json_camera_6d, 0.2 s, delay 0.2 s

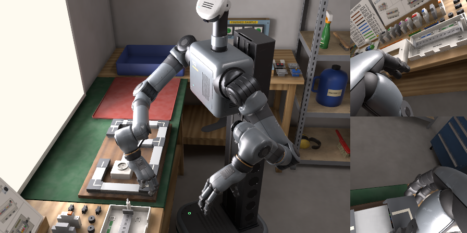R -112 273 1396, -2 76 65, 63 51 -58, 55, tips 17 12 124, 27 84 125, 6 83 124, -14 43 56. L 139 259 1099, 4 84 54, 93 -22 28, 96, tips 17 13 122, 29 -106 123, 6 -107 125, -18 -107 121. Base. Camera 1839, -4 -84 -54
{"right": {"position": [-0.112, 0.273, 1.396], "rotation": [0.774, -0.397, 0.492, 0.632, 0.510, -0.583], "gripper": 0.055, "thumb": [0.017, 0.012, 0.124], "index": [0.027, 0.084, 0.125], "middle": [0.006, 0.083, 0.124], "ring": [-0.014, 0.043, 0.056]}, "left": {"position": [0.139, 0.259, 1.099], "rotation": [-0.357, -0.491, 0.794, 0.933, -0.224, 0.281], "gripper": 0.096, "thumb": [0.017, 0.013, 0.122], "index": [0.029, -0.106, 0.123], "middle": [0.006, -0.107, 0.125], "ring": [-0.018, -0.107, 0.121]}, "base": [0.000, 0.000, 0.000]}

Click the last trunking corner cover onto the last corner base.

{"right": {"position": [-0.115, 0.275, 1.402], "rotation": [0.774, -0.396, 0.494, 0.633, 0.475, -0.611], "gripper": 0.040, "thumb": [0.019, 0.047, 0.116], "index": [0.026, 0.066, 0.123], "middle": [0.006, 0.065, 0.120], "ring": [-0.013, 0.043, 0.056]}, "left": {"position": [0.139, 0.258, 1.099], "rotation": [-0.357, -0.490, 0.795, 0.933, -0.224, 0.282], "gripper": 0.096, "thumb": [0.017, 0.013, 0.122], "index": [0.029, -0.106, 0.123], "middle": [0.006, -0.107, 0.125], "ring": [-0.018, -0.107, 0.121]}, "base": [0.000, 0.000, 0.000]}
